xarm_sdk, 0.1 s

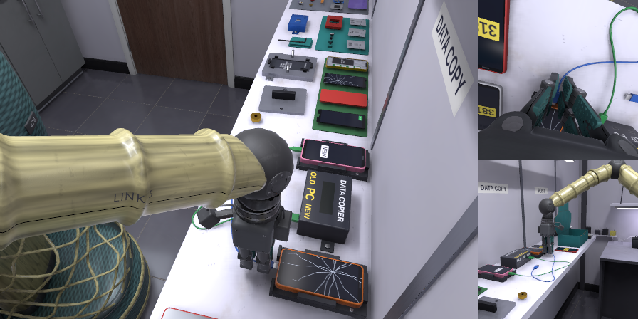R 685 -420 37, 0 0 -100, 39 92 0, 11. Camera 635 -696 563, 7 70 -72, 99 -13 -3
arm.set_servo_cartesian([684.8, -420.4, 37.1, -179.9, 0.1, 157.3])
arm.set_gripper_position(82)

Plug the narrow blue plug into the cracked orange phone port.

arm.set_servo_cartesian([689.9, -422.2, 36.6, -179.9, 0.2, 157.3])
arm.set_gripper_position(0)
